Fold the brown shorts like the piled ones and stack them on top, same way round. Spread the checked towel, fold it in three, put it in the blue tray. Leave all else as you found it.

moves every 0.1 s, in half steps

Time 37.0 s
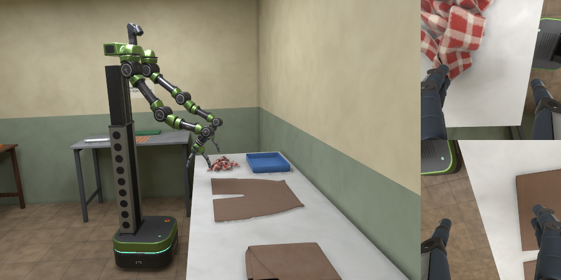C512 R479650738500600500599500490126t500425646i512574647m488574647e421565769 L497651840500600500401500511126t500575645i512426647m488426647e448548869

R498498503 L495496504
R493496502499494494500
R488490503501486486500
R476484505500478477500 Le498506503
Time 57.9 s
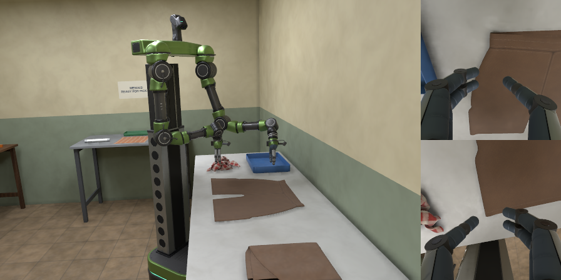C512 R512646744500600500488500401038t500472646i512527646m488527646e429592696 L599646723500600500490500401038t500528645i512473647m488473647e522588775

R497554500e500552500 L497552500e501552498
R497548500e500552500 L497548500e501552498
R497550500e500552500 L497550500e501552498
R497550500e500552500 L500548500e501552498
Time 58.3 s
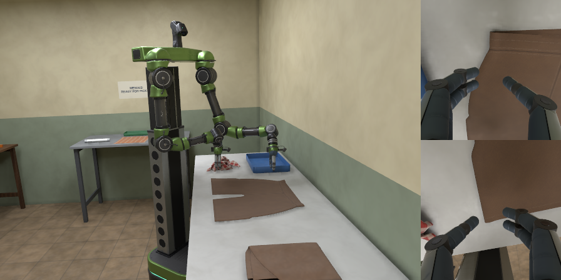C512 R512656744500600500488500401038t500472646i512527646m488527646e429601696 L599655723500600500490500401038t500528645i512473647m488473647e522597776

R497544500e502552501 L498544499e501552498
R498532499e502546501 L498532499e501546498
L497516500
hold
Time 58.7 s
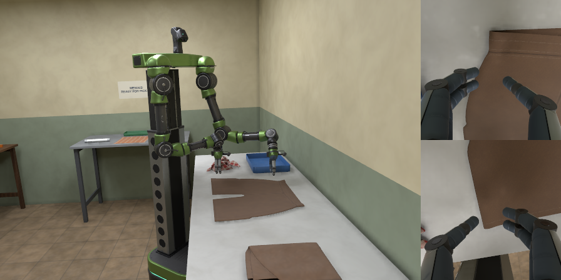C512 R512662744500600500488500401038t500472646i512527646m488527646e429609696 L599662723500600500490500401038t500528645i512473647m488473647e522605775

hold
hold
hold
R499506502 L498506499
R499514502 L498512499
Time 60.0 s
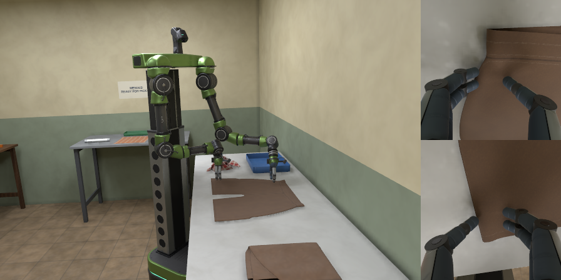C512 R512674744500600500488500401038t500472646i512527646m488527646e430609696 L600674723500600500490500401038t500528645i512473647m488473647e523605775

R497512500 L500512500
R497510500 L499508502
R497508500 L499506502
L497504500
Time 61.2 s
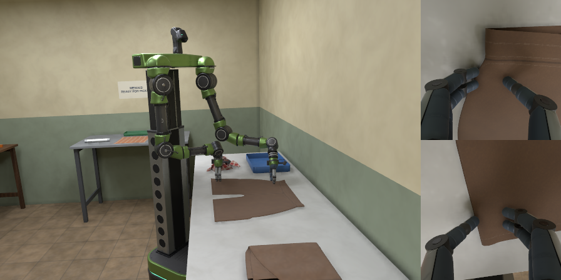C512 R512676744500600500488500401035t500474645i512526647m488526647e430609696 L600676722500600500490500401037t500527645i512473646m488473646e524605774

R498506496t500523492i500483495m500483495 L498504496t500477492i500518495m500518495
R498504496t500522491i500481494m500481494 Lt500473488i500521493m500521493
R498502496t500515494m500486496 L498500496t500480492i500517495m500517495
R496500495t500505499i500493499m500493499 Lt500491498i500509498m500509498
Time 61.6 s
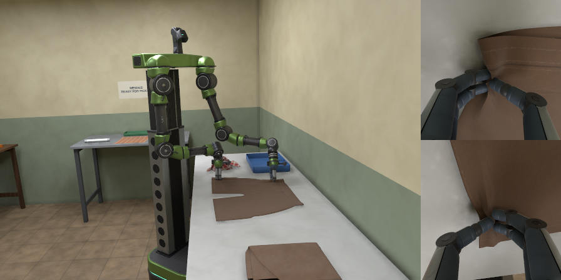C512 R512677744500600500488500401000t500495638i512510642m488510642e430609696 L600677722500600500490500401000t500506638i512491642m488490642e524605774

Rt500498504i500499502m500499502 L496498495t500499502i500503501m500503501
R496500495t500496504i500501502m500501502 L496498495t500502503i500500501m500501501
Rt500495504i500502502m500502502 L498500493t500504503i500500501m500500501
R496500495 Lt500504503i500499501m500500501
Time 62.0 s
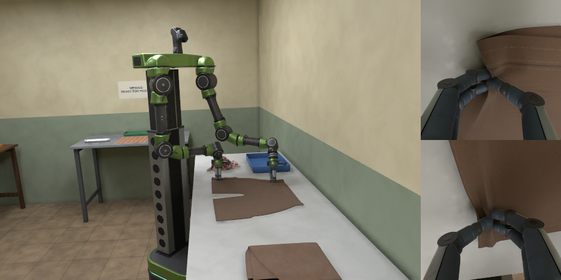C512 R512676743500600500488500401000t500494641i512509644m488509644e429609696 L600676721500600500490500401000t500507641i512491643m488490644e524605774

R498500496t500495503i500503502m500503502 L498500496t500505503i500498502m500498502
R496502495t500492504i500505503m500505503 L496500495t500508504i500494503m500494503
R499502494t500497502i500502501m500502501 L496500495t500502502i500499501m500499501
R498502493t500502500i500498500m500498500 L496502495t500495499i500505499m500504499
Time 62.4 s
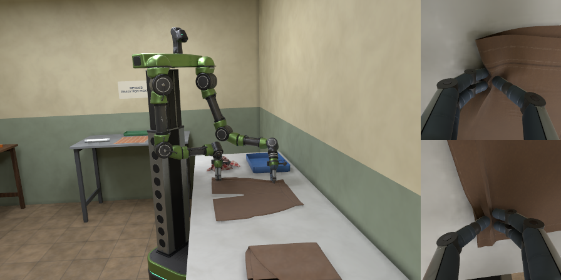C512 R511676742500600500488500401004t500490643i512511645m488511645e429609695 L599676720500600500490500401007t500511644i512487646m488488645e524604774

Rt500509496i500492497m500492497 L498502496t500487494i500512495m500511496
R496504495t500515493i500488495m500488495 L498502496t500482491i500516493m500516494
R498502496t500518490i500485493m500484493 L498500496t500482490i500516493m500516493
R498500496t500518490i500485493m500485493 L496500495t500482490i500516493m500516493
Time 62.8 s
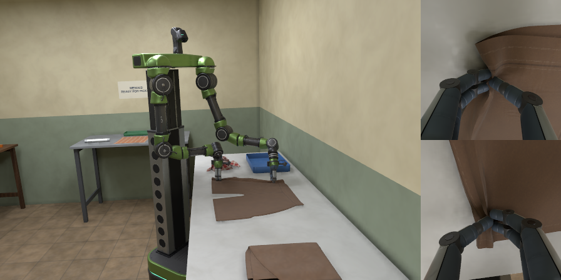C512 R511676741500600500488500401000t500495641i512507644m488507644e428609695 L599676719500600500490500401000t500505641i512493644m488492644e524604773

R498500496t500518490i500484493m500484493 L496500495t500482489i500517492m500517492
R496500495t500518489 L498500496t500481489
Rm500484492
Ri500484492
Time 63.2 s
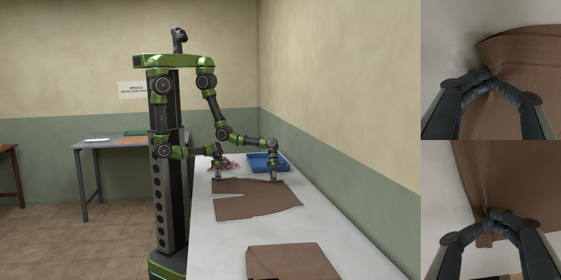C512 R511676740500600500488500401000t500496641i512506644m488506644e428609695 L599676719500600500490500401000t500505641i512493644m488493644e525604773

L498500499
Rt500519489
hold
hold
Rm500484492
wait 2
R498490499500500497500 L498494499
R498478499 L498488499
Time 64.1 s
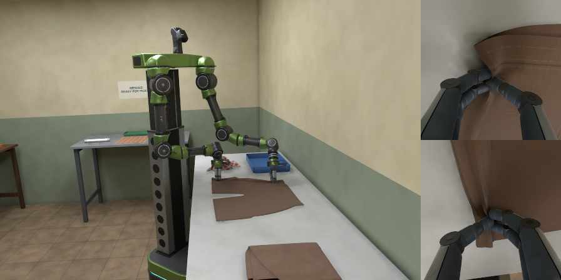C512 R511676740501600500488500401000t500496641i512506644m488506644e428609695 L599676718500600500490500401000t500505641i512493644m488493644e525604773

R500464497504498495500 L498482499498500499500
R498456496504498495500 L498476499i500517492
R498448493505498494500 L498472496498500499500
R497442490506500492500 L498468496498500496500
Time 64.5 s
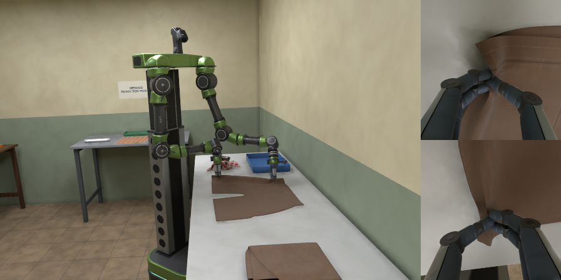C512 R511668739504600503489503401000t500496641i512506644m488506644e425609695 L599672718501600499490500401000t500505641i512493644m488493644e524605773

R496436485506500492500 L498466493
R497432480506500492500 L499464492
R497430478506498489500 L498462489500502497500
R498428473506498489500 L500460487498500496500
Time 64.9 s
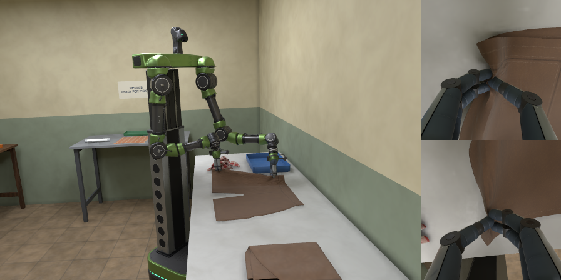C512 R511656736510599507489508401000t500496641i512506644m488506644e421609694 L599666716503600499489499401000t500505641i512493644m488493644e523605773

R497428468507498490500 L499460484
R498428463507500490500 L498460483497500498500
R497430460507500490500 L499462482
R495432456506500489500 L497462480498500496500
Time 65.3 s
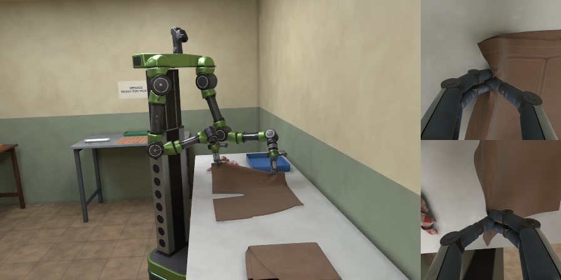C512 R511643729515598512490513401000t500496641i512506644m488506644e417608695 L599659713504600497489498401000t500505641i512493644m488493644e522605773

R498436453506498489500 L499464479498500496500
R497440450507498490500 L497466478498500496500
R497444450507498490500 L500468477
R496448449506498492500 L500470477498500496500
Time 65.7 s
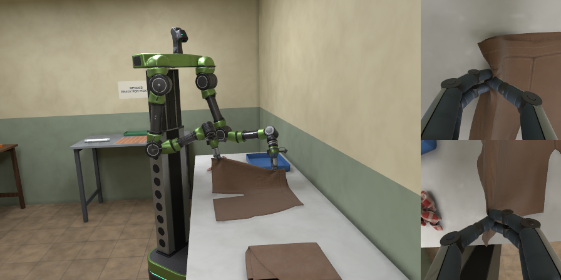C512 R512633721521596516492518402000t500496641i512506644m488506644e416608697 L599653709506600496489497401000t500505641i512494644m488493644e523605772

R497454450504498491500 L500472477
R499460452504500491500 L497476478
R498466456505500494500 L497478480498500499500
R499470459505500494500 L498482483
